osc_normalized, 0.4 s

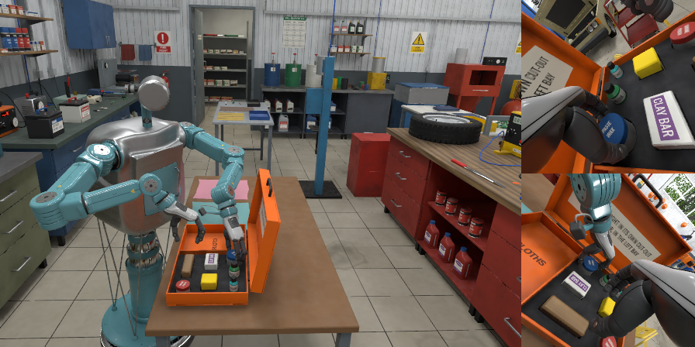R 476 -240 957, 1 0 -100, 86 50 1, 51, tips 15 14 124, 21 79 126, 4 80 126. L 577 -112 857, 1 3 -100, -88 48 1, 50, tips 16 -14 124, 21 -80 125, 4 -80 126. Base. Camera 1187 -1076 1580, -44 83 -34, 88 48 3

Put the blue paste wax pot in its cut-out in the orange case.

[0.000, 0.000, 0.000, 0.000, 0.000, 0.000, -0.06, 0.000, 0.000, 0.000, 0.000, 0.000, 0.000, 0.000, 0.000, 0.000, 0.001, 0.000, -0.045, 0.000, 0.000, 0.000, 0.16, -0.006, 0.141, 0.031, 0.003, -0.088, 0.012, -0.004, -0.052, 0.010, 0.000, 0.000, 0.000]
